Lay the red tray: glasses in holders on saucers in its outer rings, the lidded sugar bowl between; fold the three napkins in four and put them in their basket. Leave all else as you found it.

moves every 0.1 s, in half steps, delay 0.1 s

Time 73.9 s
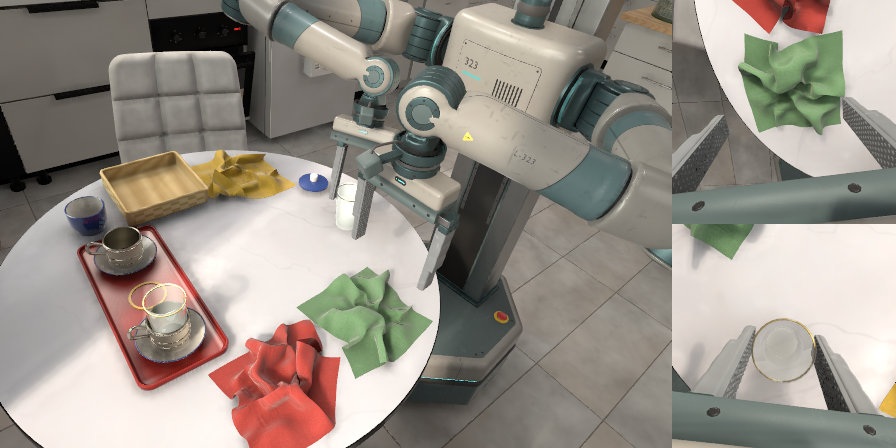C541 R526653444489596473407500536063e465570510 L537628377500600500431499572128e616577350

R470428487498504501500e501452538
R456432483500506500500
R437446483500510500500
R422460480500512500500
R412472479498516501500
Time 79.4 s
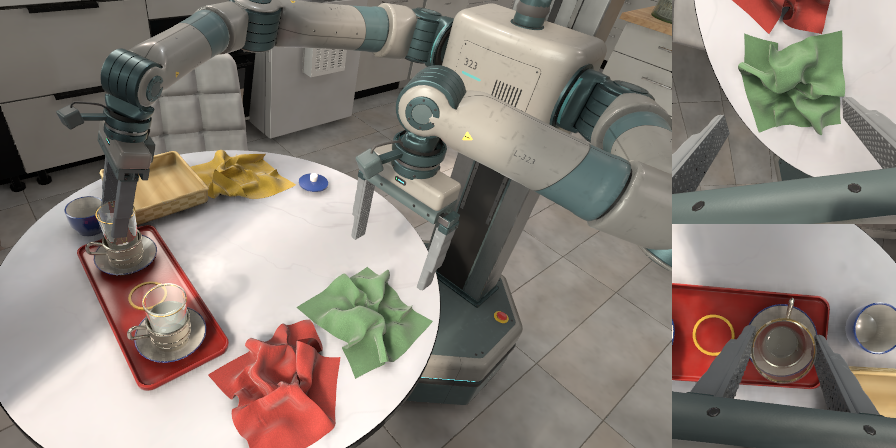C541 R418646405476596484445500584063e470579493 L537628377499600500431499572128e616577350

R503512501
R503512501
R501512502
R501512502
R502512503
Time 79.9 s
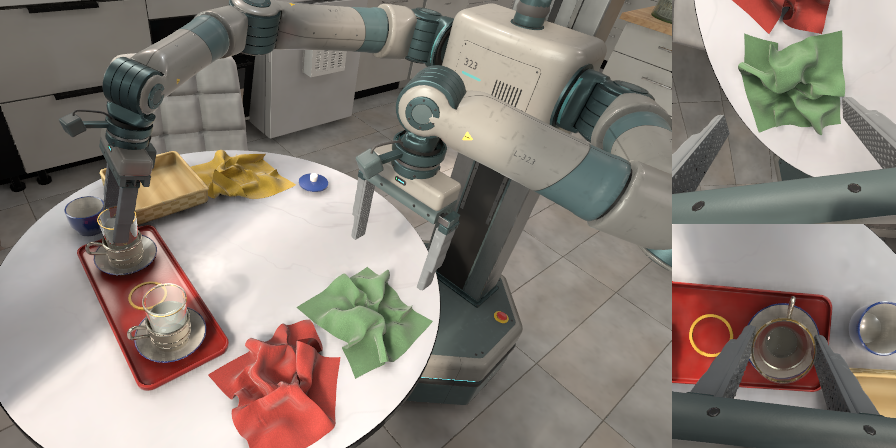C541 R418649405476596484445500584063e470580493 L537628377499600500431499572128e616577350

R504512502
R504512502
R501512502
R503496501
hold
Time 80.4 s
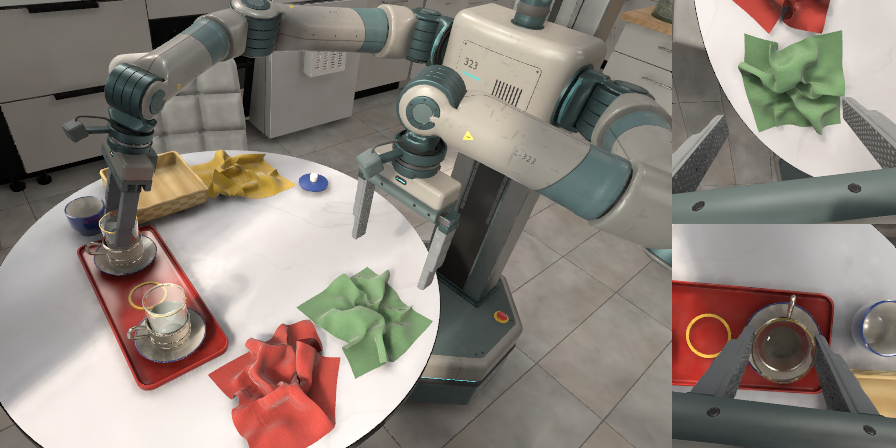C541 R418651405476596484445500584063e469582494 L537628377499600500431499572128e616577350

hold
hold
hold
hold
R501498502500500500521
hold
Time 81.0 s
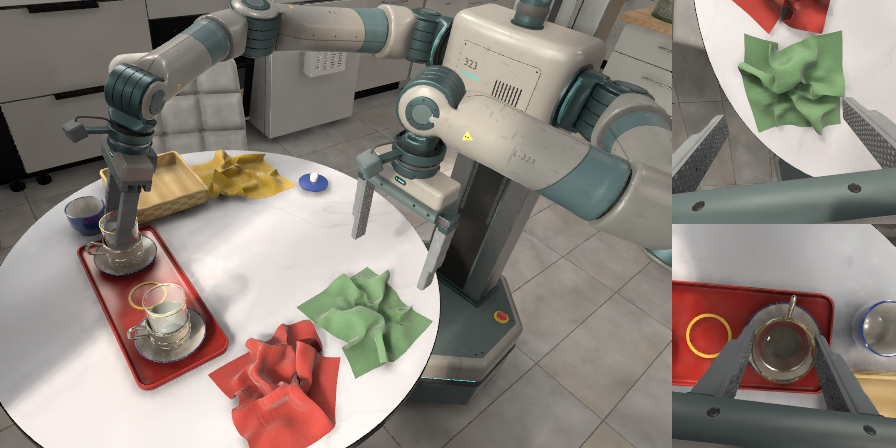C541 R418651404476596484445500584069e470581493 L537628377500600500431499572128e616577350

hold
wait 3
R505488504
R506476506
R508458509
R510446510
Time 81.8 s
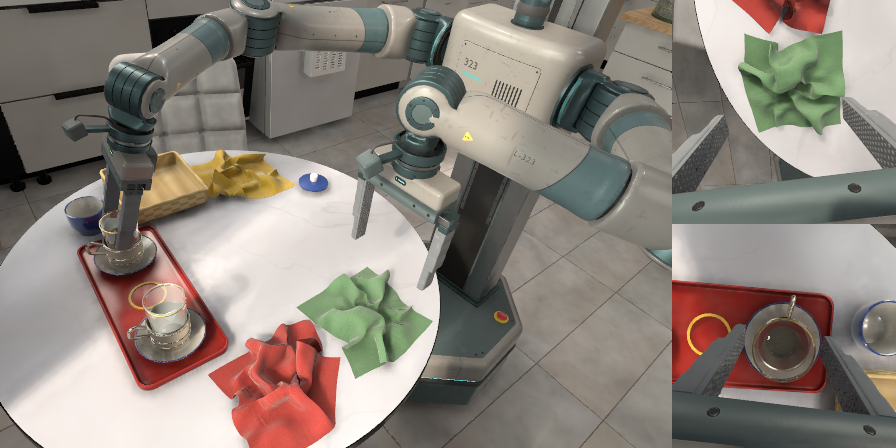C541 R418650405476596484445500584084e469581494 L537628377499600500431499572128e616577350

R508440514
R502440520498498501503
R484452529498498504500
R470470540498498504500
R455484546496498505500
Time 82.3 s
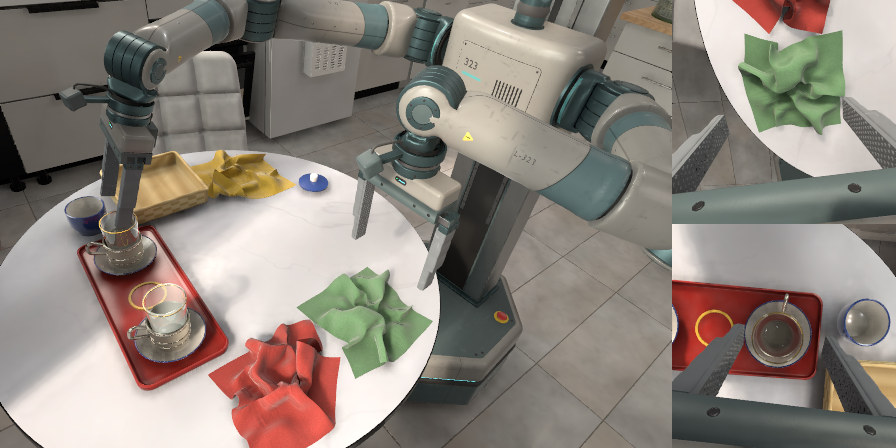C541 R418639408475595483444500583087e468575498 L537628377499600500431499572128e616577350

R446492551496498505504
R443496553495496507500
R443498553495496507500
R444502552
R447508548496498505500
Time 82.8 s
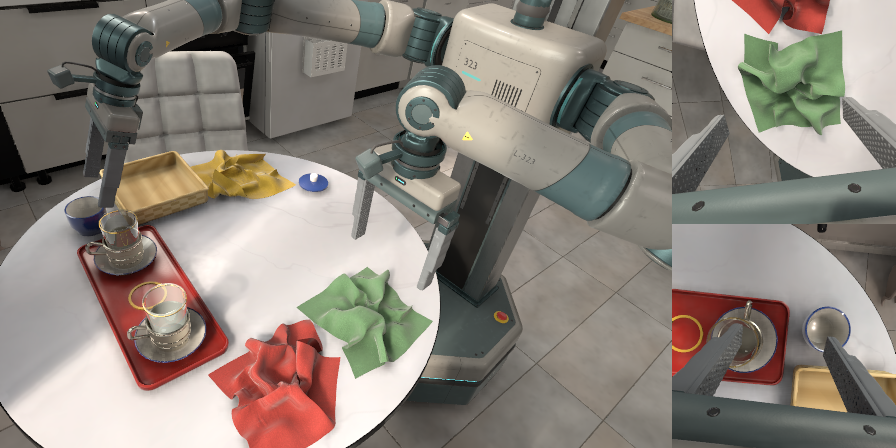C541 R407637418472594480443500582091e465575508 L537628377499600500431499572128e616577350

R449524540
R456538532498498504503
R461554524
R465560520
R476566514
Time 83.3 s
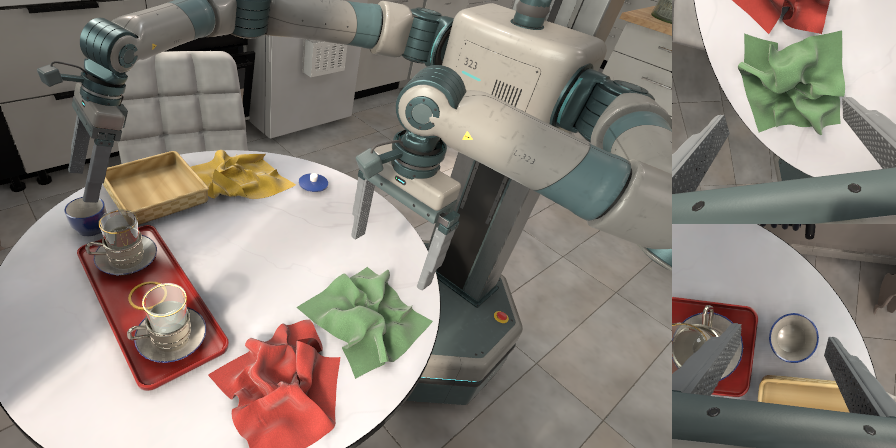C541 R396643426470593478442501581094e463580513 L537628377499600500431499572128e616577350

R485570506
R492568502
R497564499
R500552500
R500538500
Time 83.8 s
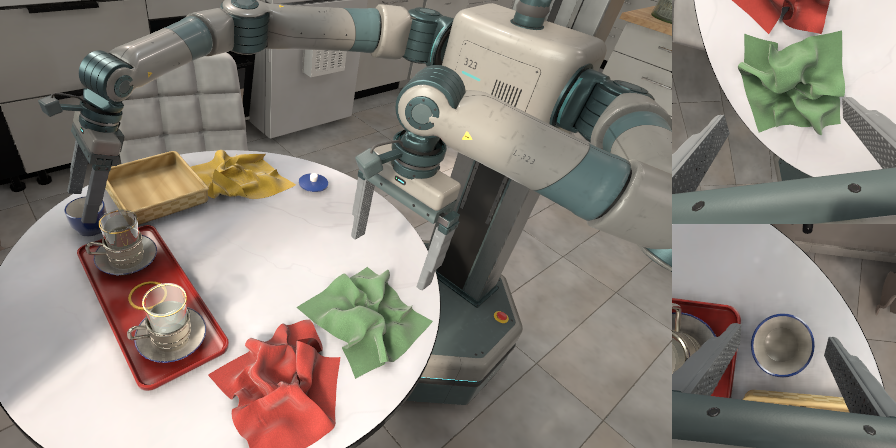C541 R392658427470593478441501581094e463588511 L537628377499600500431499572128e616577350

R501522502
hold
hold
hold
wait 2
R504496500
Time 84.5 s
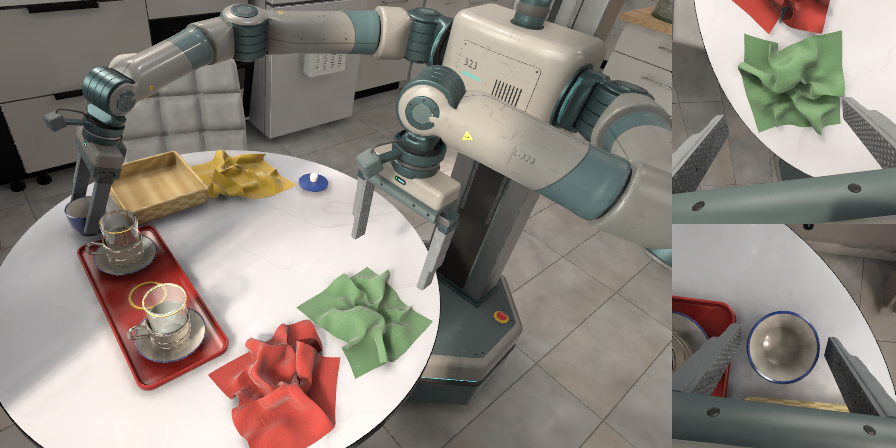C541 R392663427470593478442501581094e463591511 L537628377500600500431499572128e616577350

hold
hold
hold
R503496501500500500497
hold
R503496501500500500497
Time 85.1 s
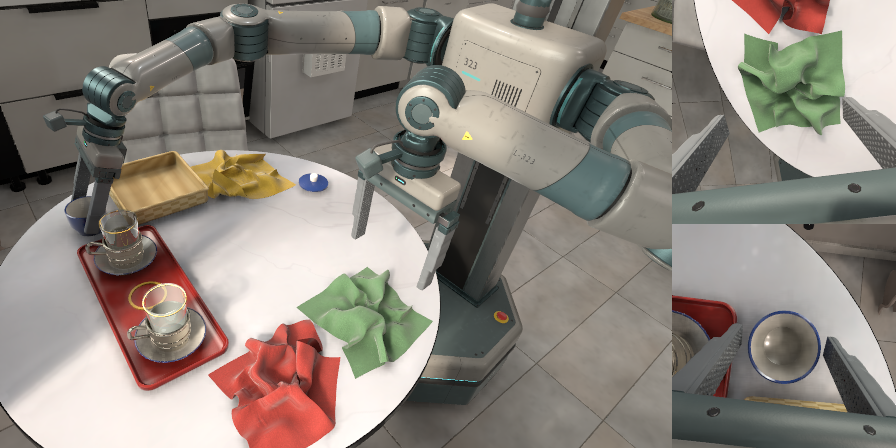C541 R392663427470593478442501581091e463591511 L537628377500600500431499572128e616577350

hold
R503496501500500500497
hold
R503498501500500500497
hold
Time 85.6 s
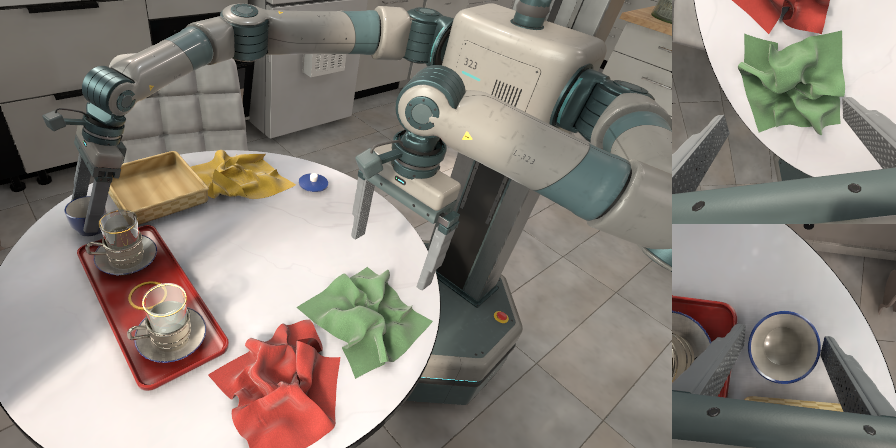C541 R392663427470593478442501581082e463591511 L537628377500600500431499572128e616577350

R503498501500500500497
hold
R503496501500500500497
hold
R503498501501500502497
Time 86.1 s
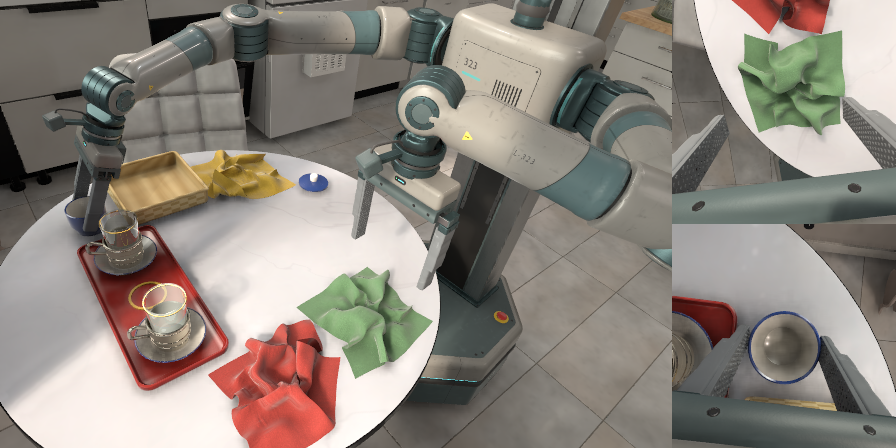C541 R392663426470593478442501581076e463591510 L537628377500600500431499572128e616577350

hold
R503498501500500500497
hold
R503496501500500500497
hold
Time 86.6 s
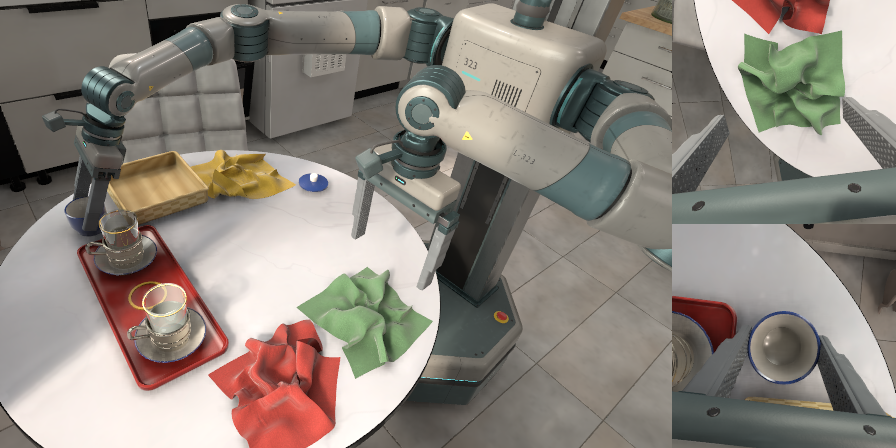C541 R392663426470593478442500581071e463591510 L537628377500600500431499572128e616577350

hold
hold
R504484502
R504472502
R504452502
R504438502
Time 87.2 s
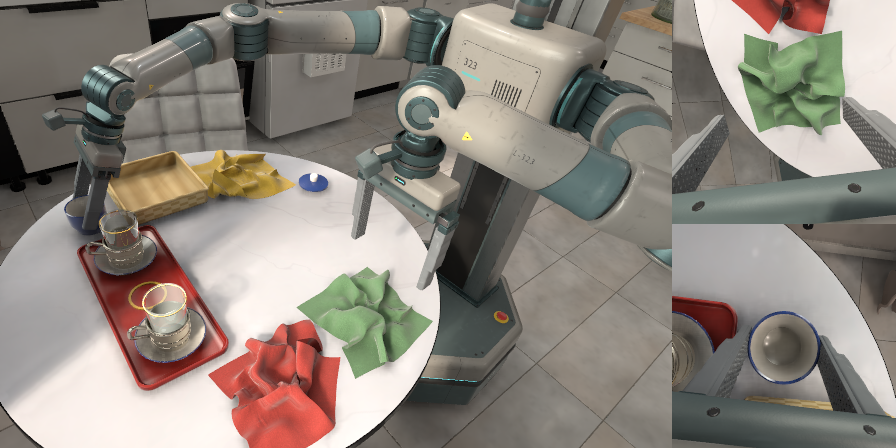C541 R392661427470593478442500581071e463590511 L537628377500600500431499572128e616577350

R504422502
R503414501
R507410501
R512412498
R525416491
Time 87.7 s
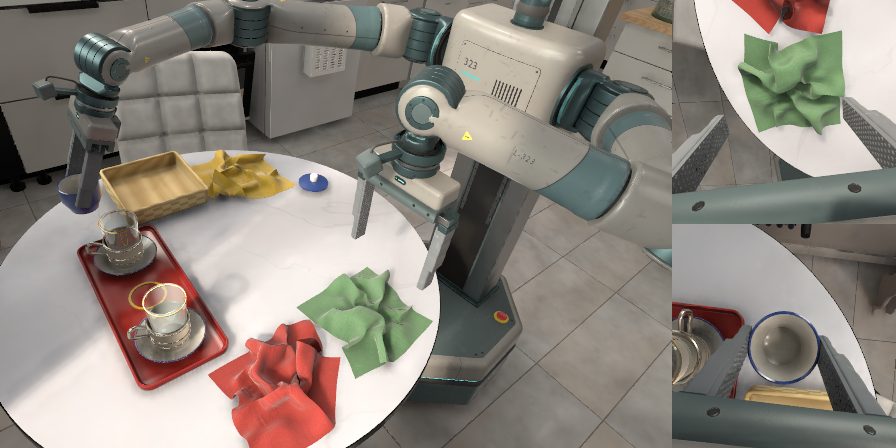C541 R392647427470593478442500581071e463583511 L537628377500600500431500572128e616577350

R537420484
R547426478e509458492
R550432474e511458487
R555448467
R559464458
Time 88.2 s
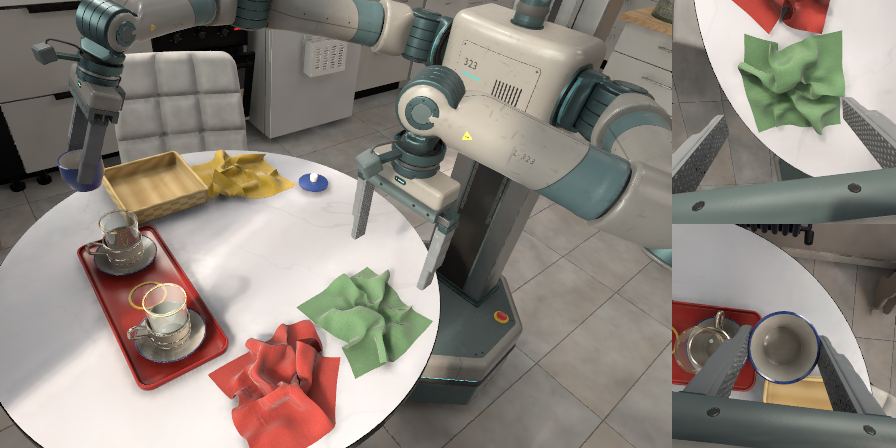C541 R399631423469593478442500581071e464573511 L537628377500600500431499572128e616577350

R562480447
R563490441
R565494440
R567494439
R567494439
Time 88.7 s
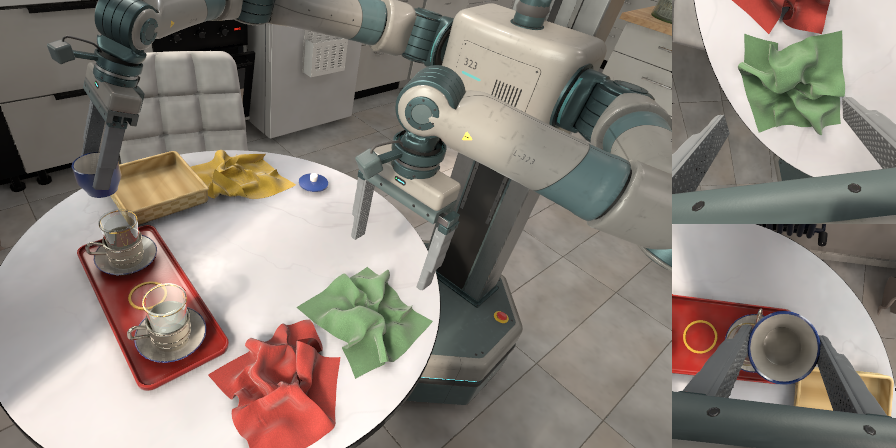C541 R411627412470593478442500581071e467569506 L537628377500600500431499572128e616577350

R566496438
R564496439
R564498439
R561502440
R557510442
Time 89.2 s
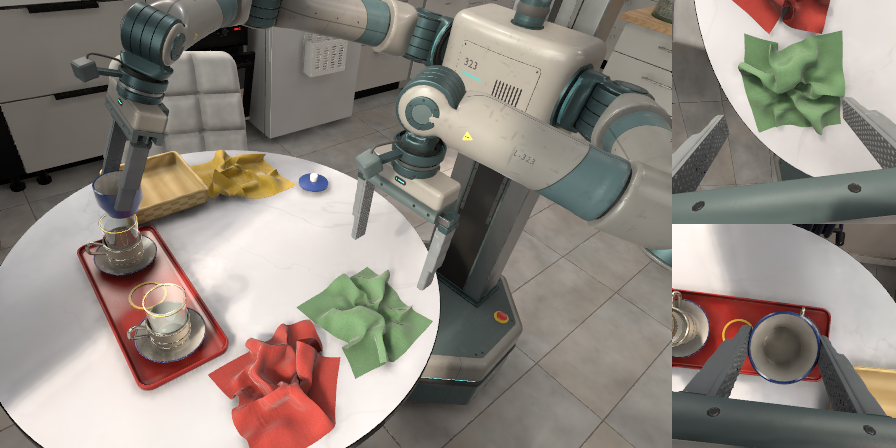C541 R425626399470593478442500581071e471568496 L537628377500600500431499572128e616577350

R543528446
R530544448
R518560455
R514568460
R509574472
